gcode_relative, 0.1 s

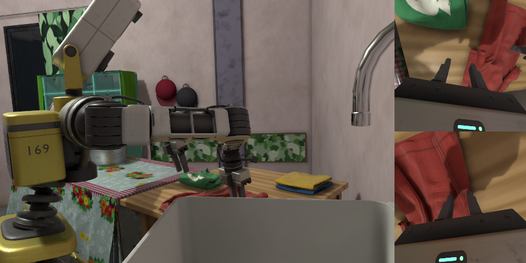R 542 -60 17, 15 -1 -99, 0 -100 1, 31. L 459 171 107, 24 -10 -97, 0 -99 10, 44. Base. Camera -169 -877 400, 56 82 -12, 82 -56 -5

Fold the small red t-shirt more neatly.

T1 G91 G1 X0.4 Y-0.6 Z-0.1 A0.0 B0.0 C0.0 S27.8
